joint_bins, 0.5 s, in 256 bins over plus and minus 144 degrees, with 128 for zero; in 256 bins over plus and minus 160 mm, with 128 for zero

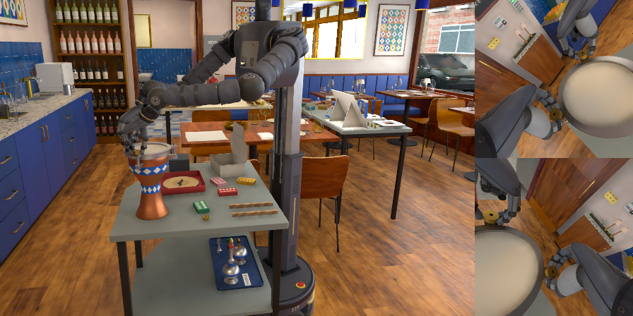R joints 44 20 -52 85 18 -75 48, 626 -95 297, 0 0 -100, 100 -1 0, 19, tips 15 31 124, 24 65 125, 6 65 125, -9 41 57, -21 41 52. L joints 62 24 -72 66 71 -48 -11, 659 82 297, 0 1 -100, -69 73 1, 20, tips 16 -30 124, 24 -65 125, 6 -65 125, -9 -41 57, -21 -40 52. Torso joints 929. Base. Camera 1028 1344 666, -51 -81 -30, -85 53 0

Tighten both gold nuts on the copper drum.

128 120 130 123 116 115 147 59 126 115 131 130 137 130 128 136 130 127 128 128 128 128 128 129 122 133 112 144 117 90 60 129 138 131 129 122 129 128 122 130 128 128 129 128 128 129 128 128 128 128
